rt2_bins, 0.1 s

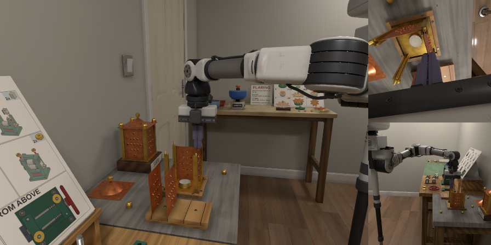R 694 87 950, 0 -1 -100, -100 0 0, 0. Base. Camera 557 794 1188, 24 -94 -23, -97 -24 -2

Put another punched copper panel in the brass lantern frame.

0 128 129 123 128 128 128 254 128 128 128
